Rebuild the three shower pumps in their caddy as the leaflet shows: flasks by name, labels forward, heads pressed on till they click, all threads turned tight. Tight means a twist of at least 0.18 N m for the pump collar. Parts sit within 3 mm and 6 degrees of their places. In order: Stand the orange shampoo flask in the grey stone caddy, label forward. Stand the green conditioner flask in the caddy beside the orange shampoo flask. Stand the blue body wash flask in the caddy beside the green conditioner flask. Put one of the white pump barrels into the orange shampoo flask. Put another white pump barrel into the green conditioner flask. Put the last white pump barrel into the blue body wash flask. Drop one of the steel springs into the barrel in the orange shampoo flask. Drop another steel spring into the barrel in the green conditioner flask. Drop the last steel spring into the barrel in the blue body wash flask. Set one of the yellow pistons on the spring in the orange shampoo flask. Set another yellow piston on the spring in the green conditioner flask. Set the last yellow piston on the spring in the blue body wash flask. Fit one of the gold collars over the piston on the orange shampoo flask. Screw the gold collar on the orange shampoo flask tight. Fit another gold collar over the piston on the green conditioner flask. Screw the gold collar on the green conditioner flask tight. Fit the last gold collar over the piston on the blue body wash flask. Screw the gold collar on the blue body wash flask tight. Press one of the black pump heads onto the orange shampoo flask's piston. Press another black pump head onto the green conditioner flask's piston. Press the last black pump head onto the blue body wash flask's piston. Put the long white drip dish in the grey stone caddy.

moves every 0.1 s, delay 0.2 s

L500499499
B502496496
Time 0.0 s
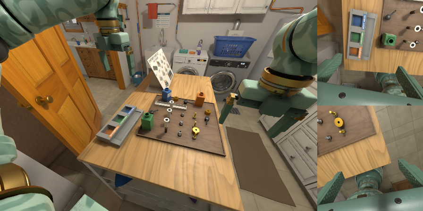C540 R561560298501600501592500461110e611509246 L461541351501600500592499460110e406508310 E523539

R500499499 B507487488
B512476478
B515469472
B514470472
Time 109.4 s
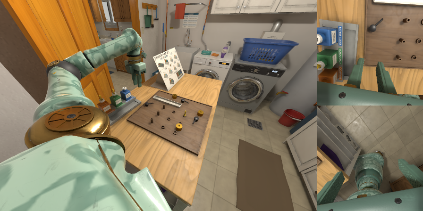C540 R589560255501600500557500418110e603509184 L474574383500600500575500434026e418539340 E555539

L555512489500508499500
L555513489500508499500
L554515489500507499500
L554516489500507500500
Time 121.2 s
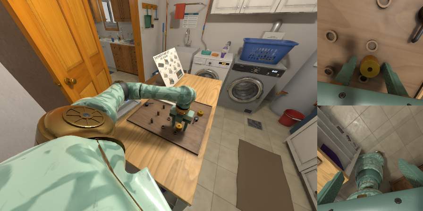C540 R589560255501600500557500418110e603509184 L529618344500600500587500450051e456563351 E555539

hold
hold
L499487500
L497474501500499500500
L489464506500496500500
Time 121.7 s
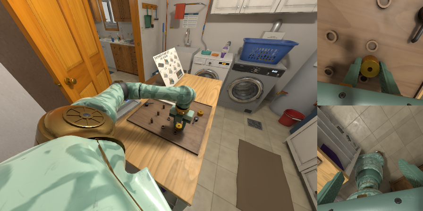C540 R589560255501600500557500418110e603509184 L528618344501600500587499450035e456563351 E555539

L478463512500492500500
L467465519500489500500
L460468522500486500500
L455472523500484501500
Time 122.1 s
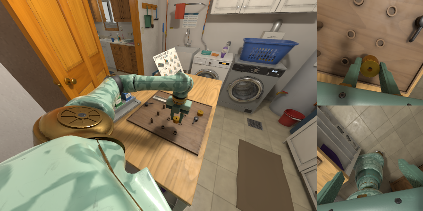C540 R589560255501600500557500418110e603509184 L522604348501600500590499457035e451556352 E555539

L453474523500484501500
L451477522500484500500
L450478521500483500500
L449480520499483500500
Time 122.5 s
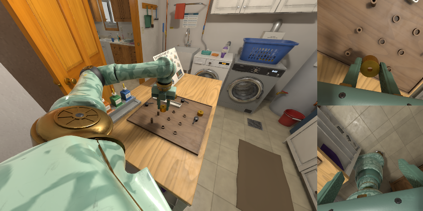C540 R589560255501600500557500418110e603509184 L504593357501600500597499478035e434546349 E555539

L449481519500483501500
L448482518500483501500
L447482517500483501500
L447482515500483500500e473487473
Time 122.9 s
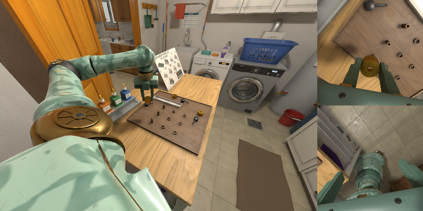C540 R589560255501600500557500418110e603509184 L483585366501600500600499502035e418538339 E555539

L446482514500483500500e476489473
L446483513500483500500e479489474
L446483511500483501500e482488475
L445485509500482501500e484490476
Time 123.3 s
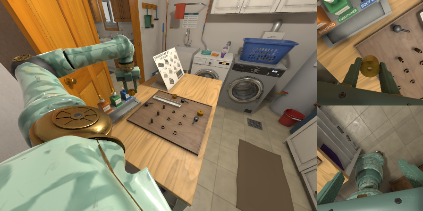C540 R589560255501600500557500418110e603509184 L461577372501600500596499526035e406531328 E555539

L444487508500482501500e487491478
L444489507500483501500e488493479
L445493506500483501500e490495481
L446500505500483500500e491499483
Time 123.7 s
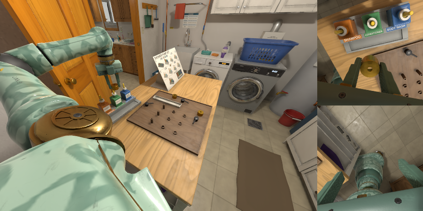C540 R589560255501600500557500418110e603509184 L438571377501600500587500550035e399527318 E555539

L451507503500485500500e492503486
L464514502500489501500e494507490
L478518500500494501500
L491515500
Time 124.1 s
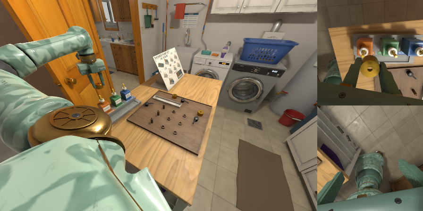C540 R589560255501600500557500418110e604509184 L417572379501600500573499568035e395527311 E555539

L497510500500499500500
hold
hold
hold
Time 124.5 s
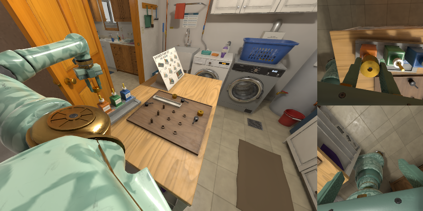C540 R589560255501600500557500418110e603509184 L413578379501600499570500571035e394529309 E555539

hold
L508503491
L514508483501500501500
L511517486e494508490
L504523494
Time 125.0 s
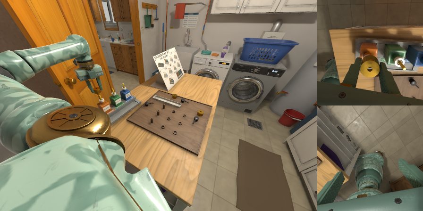C540 R589560255501600500557500418110e603509184 L415579377500600500571500571035e393529308 E555539

L501521500
L500514500
L500508499
L500507499
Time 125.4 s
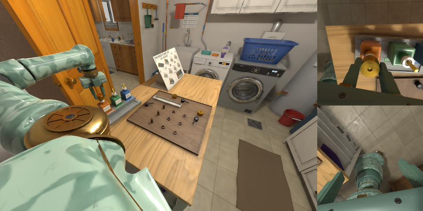C540 R589560255501600500557500418110e604509184 L417587374500600500570500571035e392533306 E555539

L500509500
L500511500
L500508500
hold
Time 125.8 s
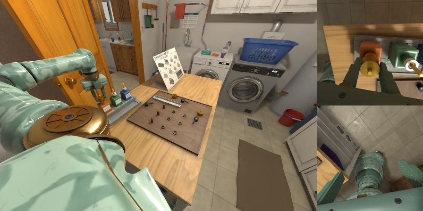C540 R589560255501600500557500418110e603509184 L417591374500600500570500571035e392534306 E555539

hold
hold
L501502499499522499490e499512500
L501502499499544499500
L500502500499554500500e500521502
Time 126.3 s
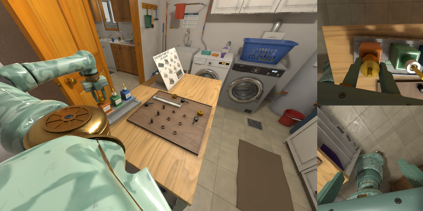C540 R589560255501600500557500418110e603509184 L417592374499600501570500571035e392535306 E555539

L500502499499555500500
L500502499499555499500e501523502
L500502499499555499500
L501503499499555499500e502522502
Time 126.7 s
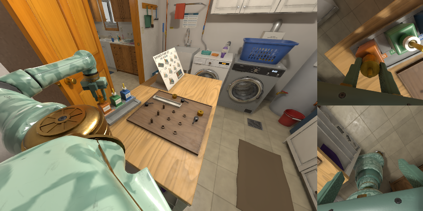C540 R589560255501600500557500418110e603509184 L417591374500600500599500511034e391541306 E555539

L501503499499555500500
L501503499499556500500e504521504
L501503499499556499500
L500503499499555499500e505523502
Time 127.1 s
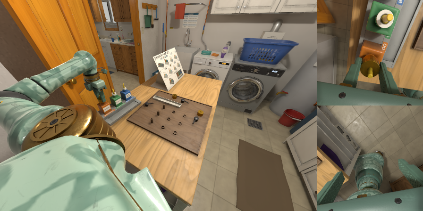C540 R589560255501600500557500418110e603509184 L417592375499600501579501438034e392550307 E555539

L500503499499555499500
L501503499499555499500
L501503499499556499500e501504500
L500503499499556499500e499499498
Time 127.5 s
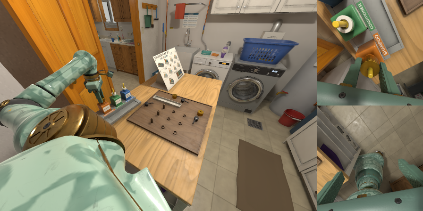C540 R589560255501600500557500418110e603509184 L417591374499600501512501401034e394557309 E555539

L500503499499555499500e499498499
L501503499499555500500
L501503499499555500500e501503501
L501503500498556499500e500501499
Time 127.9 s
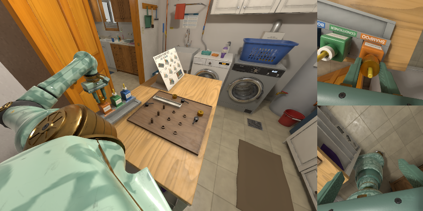C540 R589560255501600500557500418110e604509184 L417592375500600501438501421034e394558309 E555539

L501503500498555499500e500500500
L501503500499555500500e500500500
L501504499499555499500e500502499
L501504499499556499500e500502499
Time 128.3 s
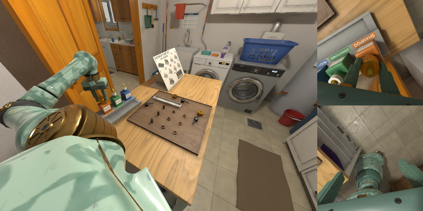C540 R589560255501600501557500418110e604509184 L417592375500600500401500487034e394558309 E555539

L501504499499552499500e502508500
L501504500499533500500e503510501
L501504500499514500500e502506501
hold
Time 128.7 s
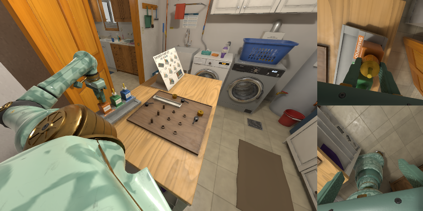C540 R589560255501600500557500418110e604509184 L417592374500600501420499560034e394559309 E555539

hold
L501504500500500499512
hold
L500503500
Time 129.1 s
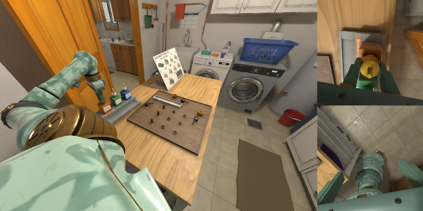C540 R589560255501600500557500418110e603509184 L417592375499600501427499569034e395560309 E555539

hold
L499499499500496500500
L500499499500478500500
L500499500500459500500e495485497
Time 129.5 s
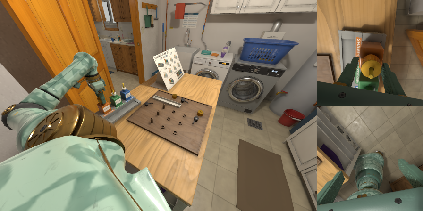C540 R589560255501600500557500418110e603509184 L417593374500600500427500569046e395561309 E555539

L499499500500448500500
L499499500500446500500e496483498
L500499500500445500500
L500499500501445500500e497484498
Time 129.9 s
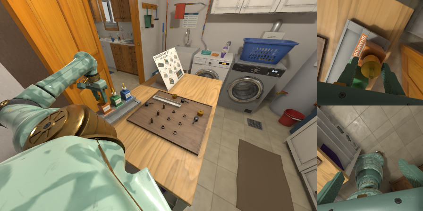C540 R589560255501600500557500418110e603509184 L417593374500600500404500526046e393555308 E555539

L499500499501445501500
L499499499500446500500e498483498
L500499499500446500500
L500499500500446500500e499482499
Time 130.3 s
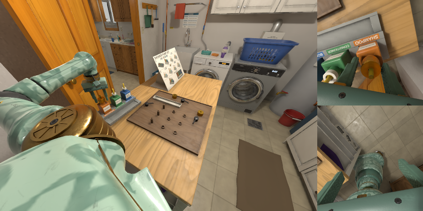C540 R589560255501600500557500418110e603509184 L417593374500600500413500450046e392548307 E555539

L500499500501445500500
L500499500501445500500e500482499
L499500499500446500500
L500499500500446500500e502482500
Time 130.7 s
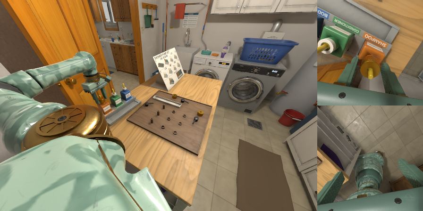C540 R589560255501600500557500418110e603509184 L418593374500600500473500404046e391540306 E555539

L500499500500445500500
L500499499501445500500e503482500
L499499499501445500500
L499499500501446500500e504482501
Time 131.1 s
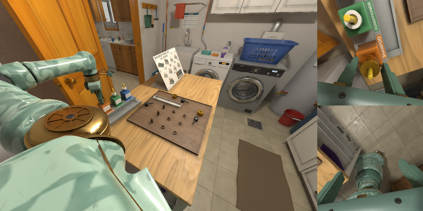C540 R589560255501600500557500418110e603509184 L417593374500600500549500413046e392532306 E555539

L499499500500446500500
L500499500500446500500e506481502
L500499500501446500500
L500499499501445500500
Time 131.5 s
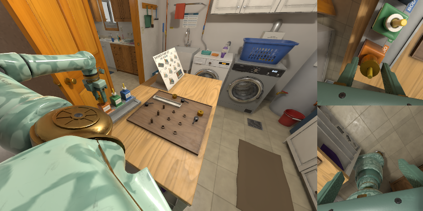C540 R589560255501600500557500418110e603509184 L417593374500600500596500473046e394524307 E555539

L500499499501445500500e508481503
L500499500501446500500
L500500500501446499500
L499500499500449499500
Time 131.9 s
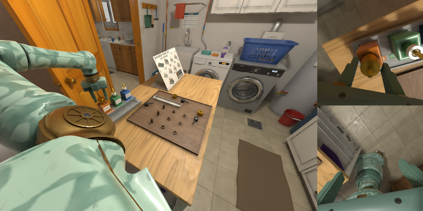C540 R589560255501600500557500418110e603509184 L417593374500600500587500549046e397515308 E555539

L499499499500467500500
L500499500500487500500e501498500
hold
L500500500500501500487
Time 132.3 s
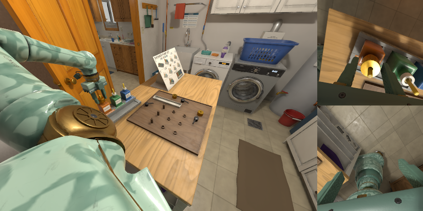C540 R589560255501600500557500418110e603509184 L417593374500600500538500592046e402508310 E555539

hold
hold
hold
L500500500500504500500
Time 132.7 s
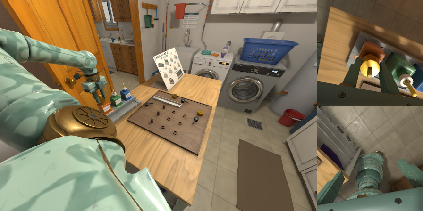C540 R589560255501600500557500418110e603509184 L417593374500600500537500593035e401509310 E555539

L500500500500523500500
L500500499500544500500
L500500499499556499500e487522494
L500501499499558500500
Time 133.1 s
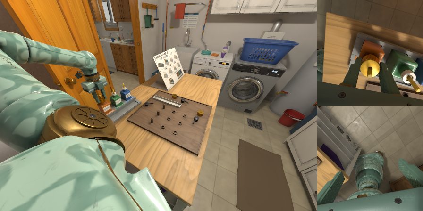C540 R589560255501600500557500418110e603509184 L417593374500600500556500583035e400510309 E555539

L500501500499559500500e489524496
L500501499499558500500
L500501499499558500500e492523497
L500501499499558500500
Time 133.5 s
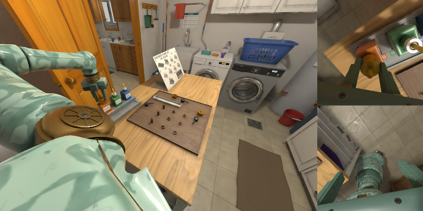C540 R589560255501600500557500418110e603509184 L417593374500600500599500514035e396519307 E555539

L500502499499558500500
L500502499499558499500e495522499
L500502499499558499500
L500502499499559500500e496524499
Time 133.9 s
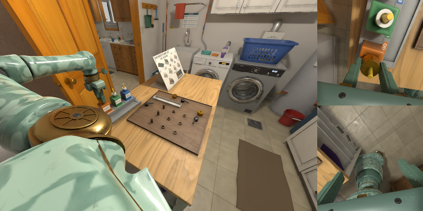C540 R589560255501600500557500418110e603509184 L417593374500600500577500437035e393527307 E555539

L500502499499559500500
L501502499499558500500e498522499
L501502499499558500500
L501502499499558500500e500522501
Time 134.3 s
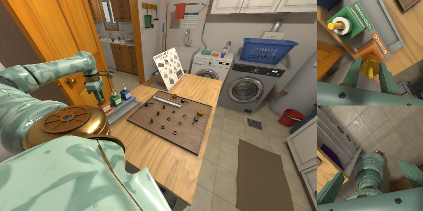C540 R589560255501600500557500418110e603509184 L417593374500600500504500400035e391536306 E555539

L500503499499558499500
L500503499499558499500e501523500
L500503500499559500500
L501503500499559500500e503522502
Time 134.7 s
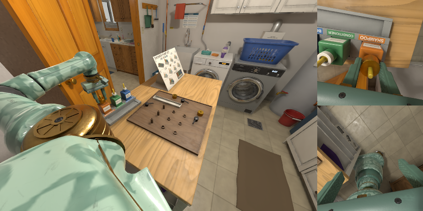C540 R589560255501600500557500418110e603509184 L417593374500600500429500429035e391545307 E555539

L501503499499558499500
L501503499499558499500e505523502
L501503499499558499500
L501502500499558499500
